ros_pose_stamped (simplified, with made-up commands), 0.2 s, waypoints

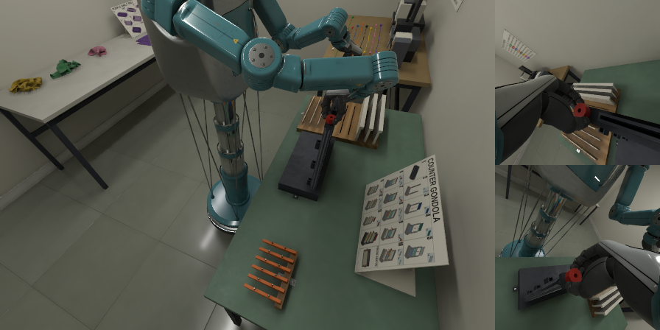R 479 -116 1145, 0 0 -100, -69 72 0, 24, tips 15 27 124, 24 66 126, 6 66 125. L 479 215 1145, 0 1 -100, -64 -77 -1, 24, tips 15 -27 124, 24 -66 125, 6 -66 125. Base. Camera 502 -772 1600, -31 60 -74, 91 41 -5
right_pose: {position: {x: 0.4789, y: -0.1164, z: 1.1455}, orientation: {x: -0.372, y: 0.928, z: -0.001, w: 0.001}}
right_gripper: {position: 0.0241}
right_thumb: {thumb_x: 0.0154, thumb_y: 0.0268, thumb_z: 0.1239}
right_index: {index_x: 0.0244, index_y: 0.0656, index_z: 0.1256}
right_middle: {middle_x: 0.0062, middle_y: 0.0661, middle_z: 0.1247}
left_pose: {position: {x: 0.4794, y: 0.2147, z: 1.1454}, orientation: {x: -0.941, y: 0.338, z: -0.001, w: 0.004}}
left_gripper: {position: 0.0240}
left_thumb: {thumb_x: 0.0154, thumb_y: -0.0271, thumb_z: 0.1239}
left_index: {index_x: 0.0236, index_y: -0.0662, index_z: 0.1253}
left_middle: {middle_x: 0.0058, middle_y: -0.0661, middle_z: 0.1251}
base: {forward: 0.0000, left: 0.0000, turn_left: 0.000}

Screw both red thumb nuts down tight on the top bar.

right_pose: {position: {x: 0.4780, y: -0.1138, z: 1.1500}, orientation: {x: -0.128, y: 0.992, z: -0.003, w: -0.001}}
right_gripper: {position: 0.0103}
right_thumb: {thumb_x: 0.0171, thumb_y: 0.0444, thumb_z: 0.1185}
right_index: {index_x: 0.0222, index_y: 0.0547, index_z: 0.1227}
right_middle: {middle_x: 0.0062, middle_y: 0.0572, middle_z: 0.1218}
left_pose: {position: {x: 0.4787, y: 0.2146, z: 1.1476}, orientation: {x: -0.827, y: 0.562, z: -0.001, w: 0.004}}
left_gripper: {position: 0.0093}
left_thumb: {thumb_x: 0.0171, thumb_y: -0.0447, thumb_z: 0.1193}
left_index: {index_x: 0.0222, index_y: -0.0584, index_z: 0.1235}
left_middle: {middle_x: 0.0057, middle_y: -0.0579, middle_z: 0.1225}
base: {forward: -0.0001, left: -0.0001, turn_left: 0.000}
